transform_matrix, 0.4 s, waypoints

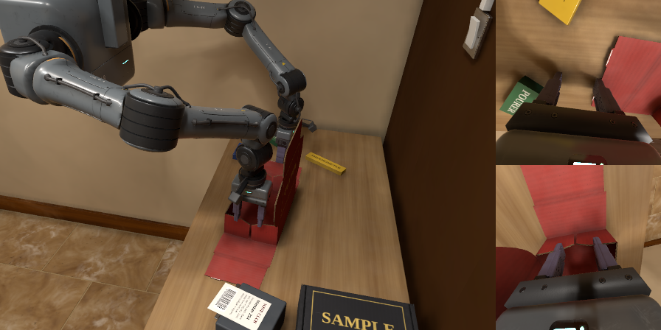R 499 -153 82, -2 1 -100, -99 10 2, 55. L 544 279 16, -5 1 -100, -12 -99 0, 60. Base. Camera 614 -931 797, -13 81 -57, 98 19 4
right matrix: -0.104 -0.994 -0.017 0.499 -0.995 0.104 0.005 -0.153 -0.004 0.017 -1.000 0.082; gripper: 0.055
left matrix: 0.992 -0.119 -0.047 0.544 -0.119 -0.993 0.010 0.279 -0.048 -0.004 -0.999 0.016; gripper: 0.060
base: 0.000 0.000 0.000

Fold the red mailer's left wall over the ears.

right matrix: -0.112 -0.994 0.003 0.499 -0.994 0.112 0.003 -0.153 -0.003 -0.003 -1.000 0.070; gripper: 0.054
left matrix: 0.990 -0.123 -0.068 0.541 -0.133 -0.976 -0.172 0.259 -0.045 0.179 -0.983 0.044; gripper: 0.062
